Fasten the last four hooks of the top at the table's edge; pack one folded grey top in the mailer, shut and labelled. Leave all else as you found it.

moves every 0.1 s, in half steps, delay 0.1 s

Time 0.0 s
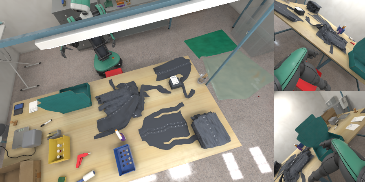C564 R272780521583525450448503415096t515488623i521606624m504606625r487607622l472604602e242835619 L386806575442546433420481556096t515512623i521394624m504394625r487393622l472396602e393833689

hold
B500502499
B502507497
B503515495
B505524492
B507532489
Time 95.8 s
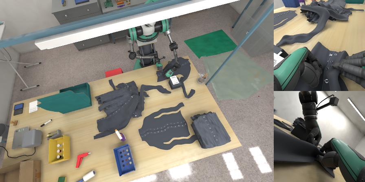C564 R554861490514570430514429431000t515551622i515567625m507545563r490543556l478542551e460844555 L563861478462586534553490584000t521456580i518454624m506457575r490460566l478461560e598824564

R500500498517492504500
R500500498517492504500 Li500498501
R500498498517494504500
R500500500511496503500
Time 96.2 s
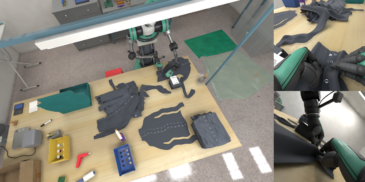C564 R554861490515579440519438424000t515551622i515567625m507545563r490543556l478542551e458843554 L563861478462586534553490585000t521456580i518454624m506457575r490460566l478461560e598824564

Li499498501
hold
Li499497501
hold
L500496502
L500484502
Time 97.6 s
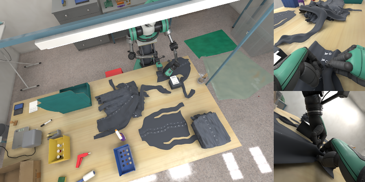C564 R554861490515581443520441422000t515551622i515567625m507545563r490543556l478542551e458843553 L561860482462586534553490584000t521456580i517452625m506457575r490460566l478461560e600827568

L500514500
hold
Li500498501
hold
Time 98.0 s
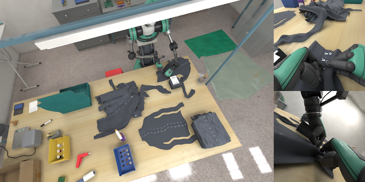C564 R554861490515581443520441422000t515551622i515567625m507545563r490543556l478542551e458843553 L561861482462586533553491585000t521456580i518455624m506457575r490460566l478461560e599827568

Li499497501
Li499496501
R499500502502500500500 L502510508i499495501
R498500507504500501500 L500510510
R498498509506500501500 L499510513
R498498511504500501500 L499510513
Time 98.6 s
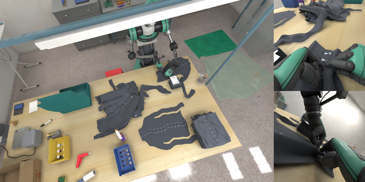C564 R554861491515581444521442421000t515551622i515567625m507545563r490543556l478542551e458843554 L561861482462586533553491585000t521456580i518454624m506457575r490460566l478461560e600827568

R498500511 L498510511
R498500509 Li499495502
R499500504 L501500504i499494502
L500490500
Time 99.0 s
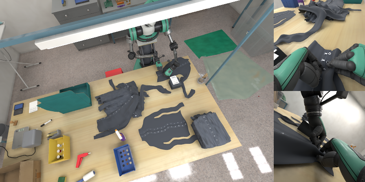C564 R554861493514583445521444420000t515551622i515567625m507545563r490543556l478542551e458844554 L561861484462586533553491585000t521456580i518455624m506457575r490460566l478461560e600828569

L502488489i499494502
L503490479
L504498474i500501500
L503504477i500503499
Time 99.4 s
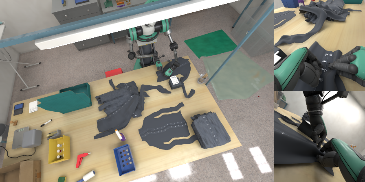C564 R554861493514583445521444420000t515551622i515567625m507545563r490543556l478542551e458844555 L561860482462586534553490584000t521456580i517448626m506457575r490460566l478461560e600827567

L500510484i501504499
L500512492
L500510498
L500506502
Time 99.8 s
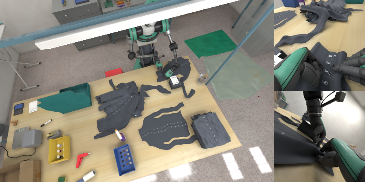C564 R554861493514583445521444420000t515551622i515567625m507545563r490543556l478542551e458844555 L562861478462586534553490584000t521456580i518453624m506457575r490460566l478461560e598825564

Li499499500
hold
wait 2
R500498502 Li499497501
hold
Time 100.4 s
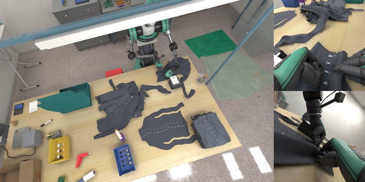C564 R554861493514583445521444420000t515551622i515567625m507545563r490543556l478542551e458844555 L561861478462586534553490584000t521456580i518454624m506457575r490460566l478461560e598825564

hold
Li499496501
hold
Li499496501
hold
Li499495502
hold
Li499494502
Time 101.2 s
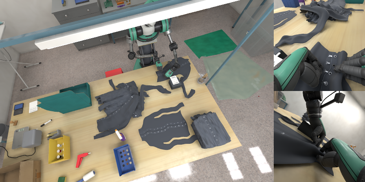C564 R554861493514583445521444420000t515551622i515567625m507545563r490543556l478542551e458844555 L562861478462586534553490584000t521456580i517454624m506457575r490460566l478461560e598825564

L500502500
L497494497
R500500500 L492488494
L486492487
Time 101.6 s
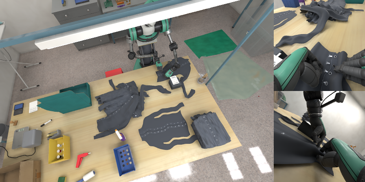C564 R554861493514583445521444420000t515551622i515567625m507545563r490543556l478542551e458844555 L562861478462586534553490584000t521456580i517451625m506457575r490460566l478461560e598824564

L484500483i499500500
L488510486i500503499
R500500502 L495514495i501504499
R498496507489500497500
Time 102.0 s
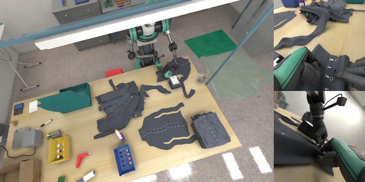C564 R554861493514583445521444420000t515551622i515567625m507545563r490543556l478542551e458844555 L559861475462586534553490584000t521456580i517451625m506457575r490460566l478461560e596823561

R497492511478500493500e484500504 L500508502i500501500
R497486511473498492500e482498500
R499482502476496494500
R502486491483496496500
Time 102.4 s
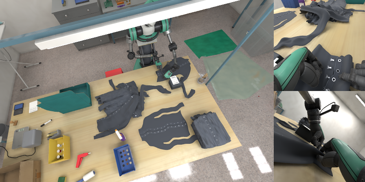C564 R553859495517575436519434427000t515551622i515567625m507545563r490543556l478542551e455844555 L559861475462586534553490584000t521456580i517453624m506457575r490460566l478461560e595823561

R504490483489496497500
R507496478 Li500498501
R506498474496498499500
R506502476 Li499497501
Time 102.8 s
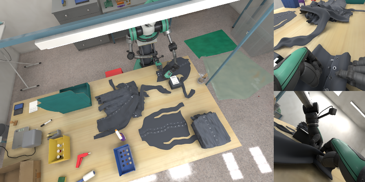C564 R554857491521569430519427434000t515551622i515567625m507545563r490543556l478542551e454843554 L559861475462586534553490584000t521456580i518454624m506457575r490460566l478461560e595823561

R505504478
R505504486
R502502493 Li499497501
hold
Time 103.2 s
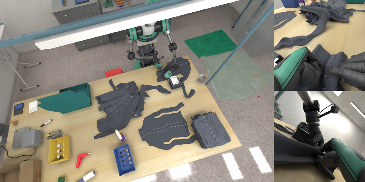C564 R555858488521568430519427435000t515551622i515567625m507545563r490543556l478542551e456842552 L559861475462586534553490584000t521456580i517453624m506457575r490460566l478461560e595823561

Li499496501
hold
hold
hold
